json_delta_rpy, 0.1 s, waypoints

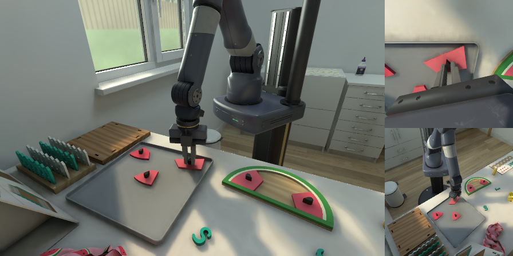R 415 144 829, 1 0 -100, -78 63 0, 12. Base. Camera 661 620 1209, -43 -79 -44, -87 50 -4

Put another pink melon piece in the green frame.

{"arm": {"position": {"x": -1.3, "y": 1.0, "z": 21.4}, "rotation": {"roll": 0.1, "pitch": -0.1, "yaw": 0.3}, "grip": 0.00}, "base": {"forward": 0.9, "left": -0.2, "turn_left": 0.0}}
